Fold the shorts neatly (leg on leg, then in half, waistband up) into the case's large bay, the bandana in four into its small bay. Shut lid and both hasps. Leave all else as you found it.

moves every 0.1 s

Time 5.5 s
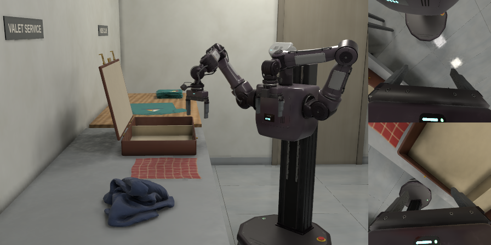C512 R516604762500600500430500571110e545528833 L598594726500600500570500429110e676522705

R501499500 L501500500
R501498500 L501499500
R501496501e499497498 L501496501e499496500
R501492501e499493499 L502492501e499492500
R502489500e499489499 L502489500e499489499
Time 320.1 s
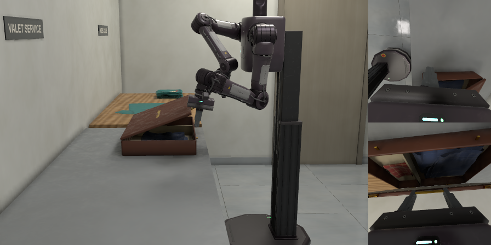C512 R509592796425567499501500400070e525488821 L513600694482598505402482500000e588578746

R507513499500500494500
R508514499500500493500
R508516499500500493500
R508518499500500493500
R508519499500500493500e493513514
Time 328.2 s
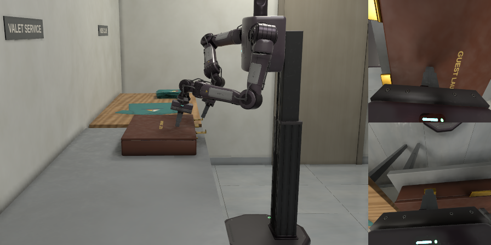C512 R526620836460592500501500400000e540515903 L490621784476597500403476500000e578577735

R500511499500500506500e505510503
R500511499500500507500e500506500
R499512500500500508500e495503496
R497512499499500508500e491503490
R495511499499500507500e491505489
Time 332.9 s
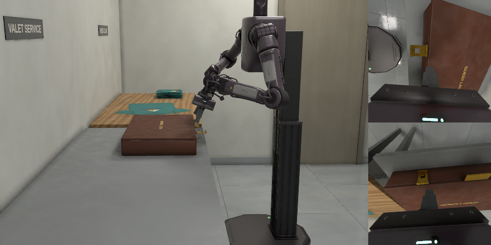C512 R514614831451587499501499400000e570542911 L516611765466594500406466500000e603573710

R477500491501500493500 L519500486500500502500
R473499490501500493500 L519499485500499502500
R470499489500500493500 L519499485500499502500
R474499490500500494500 L516500487500500502500
R481499492501500496500 L512500490
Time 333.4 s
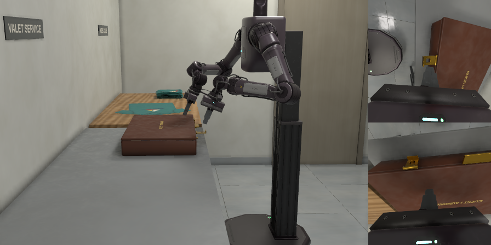C512 R499614825462592499500499400000e561556894 L525611758463593500407463500000e613565699

R488500495 L508500493
R494503498 L505501495
R497507499 L505503497
R498509499 L504505497
R498511499 L503506496
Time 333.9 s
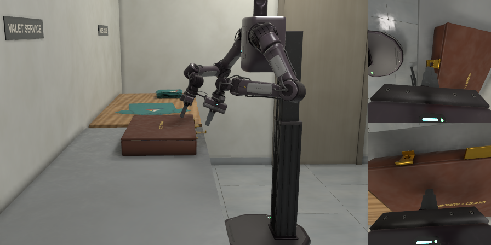C512 R496617824463593500500500400000e558557891 L527613755463593500407463500000e618563698

R498511499 L503506497
R499510499 L503505497
R500507500 L502503498
R500505500 L502502499
hold
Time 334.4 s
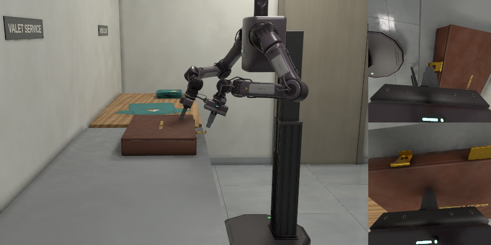C512 R495620824462592500500500400000e558557891 L529615754463593500407463500000e620562699

hold
hold
hold
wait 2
L499499500
hold
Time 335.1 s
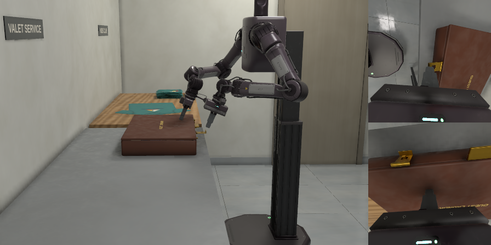C512 R495620824462593500500500400000e558557891 L528615754463593500407463500000e620563699

hold
hold
L499504500
L497508500
L497510500500500501500e500502503
L498510500500500503500e498499497
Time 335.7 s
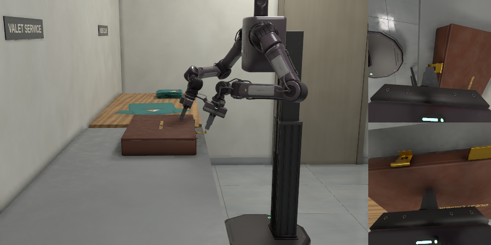C512 R495620824462593500500500400000e558557891 L527618754462593500407462500000e620563701

L499511501500500505500e492494486
Re504502500 L500511500500500506500e487491479
L499513500500500507500e486492481
L498513499500500507500e488494486
L496513499500500507500e491497492
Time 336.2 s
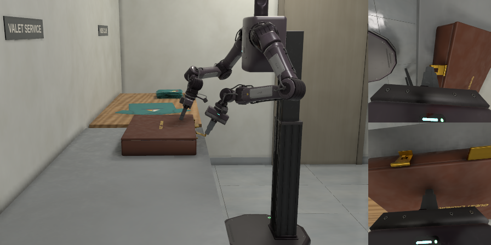C512 R495620824462593500500500400000e559557891 L527624754453588500412453500000e614560692

L495513500500500507500e494500496
L494512500500500507500
L494510500500500507500
L493509500500500507500
L492508500500500506500
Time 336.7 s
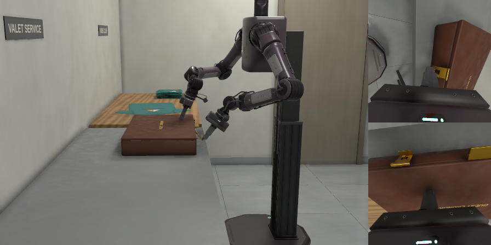C512 R495620824462593500500500400000e559558891 L524630754440580500420440500000e612560692

L491507500500500506500
L491506500500500506500
L492504500500500505500
L493503500500500504500
L493503500500500503500
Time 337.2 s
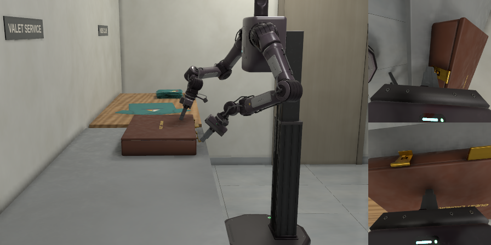C512 R495620824462593500500500400000e559558891 L521633754432574500426432500000e612562694

L494503500500500503500
L494502500500500503500
L495502500500500502500
L495502500
L496502500
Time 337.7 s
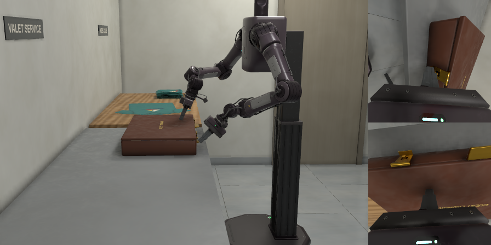C512 R495620824462593500500500400000e559558891 L518634754429571500429429500000e611563695

L496502500
L496503500
hold
hold
R501501500 L499500500
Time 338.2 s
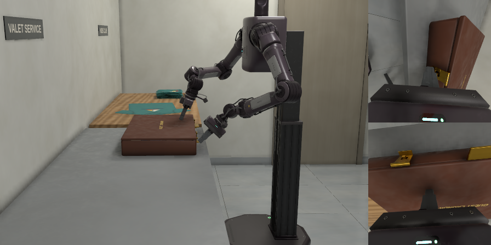C512 R495620824462592500500500400000e559558891 L518634754429571500429429500000e611563695

R502497500 L503497500
R503492500 L508493500
R504486500 L512489500
R506484500 L514488501
R505485500500500500540 L512488500500500500540
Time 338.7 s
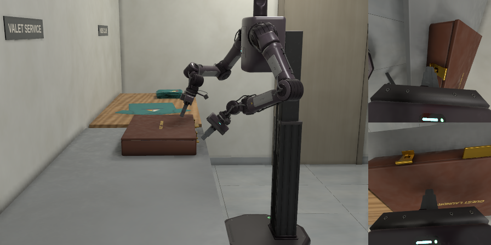C512 R496615824462593500501500400000e558558890 L523629754430571500429430500000e614561693

R504486501500500500540e492495499 L509488499500500500540
R504486501500500499540e484485504 L506487499500500499540
R506485502500500499540e475471512 L506486497500500497540
R508485504500500499540e473463515 L507486495500500495540
R510485507500500499540e478462514 L508485495500500494540
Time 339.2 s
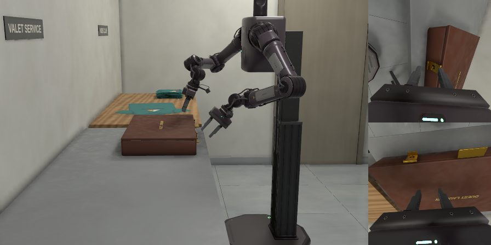C512 R499607825463593499501500400050e549547894 L526622752434575500425434500050e615557689

R511484507500500498527e482464512 L508484494500500493527
R511483507e485467510 L507484493500500492500
R510484508500500498500e489469509 L507485493500500491500
R511485508e493473508 L507485493500500491500
R511485508500500498500e496476507 L506484493500500491500
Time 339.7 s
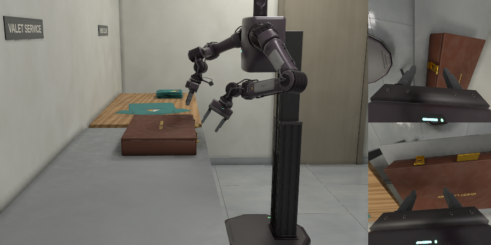C512 R504599829466594499500499400070e542529900 L529614748445584500416445500070e614550682

R511486508e497477505 L506485494500500491500
R510486507500500498500e498479506 L506485495500500492500
R509487507e500483506 L506486496500500493500
R509489507e501485505 L506489494500500493500
R507491506501500499500e499488503 L505492494500500494500
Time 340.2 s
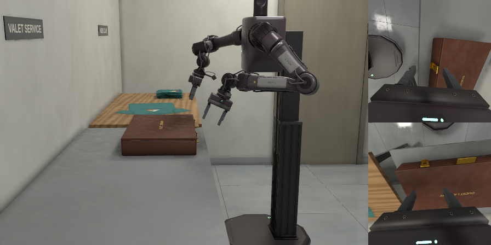C512 R509591833468595500500500400070e542518904 L532606744460592500408460499070e635556703

R505493504e498489502 L505494495499500496500
Re500494502
R501499499 L500499498500500499500
hold
hold
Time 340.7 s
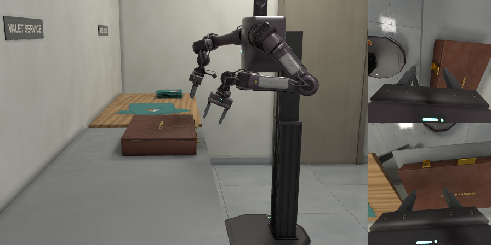C512 R510590834469595500500500400070e542515905 L533605743463593500407463500070e639559716

hold
hold
hold
L501500500
hold
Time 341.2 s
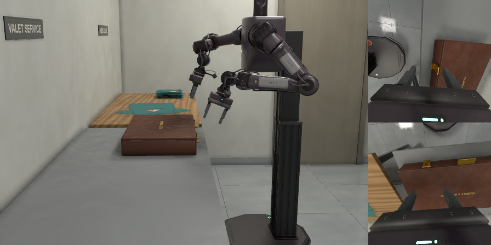C512 R510590834469595500500500400070e542515905 L533605744463593500407463500070e639559715

hold
hold
hold
hold
hold
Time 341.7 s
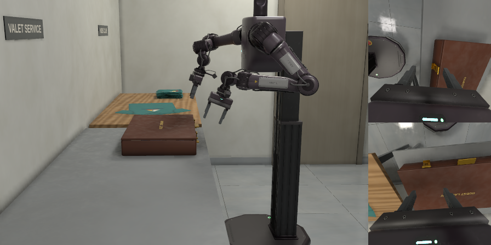C512 R510590834469595500500500400070e542515905 L533605744463593500407463500070e639559715

hold
hold
hold
hold
hold
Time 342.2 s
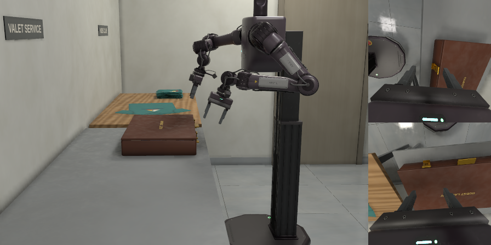C512 R510590834469595500500500400070e542515905 L533605744463593500407463500070e639559715

done
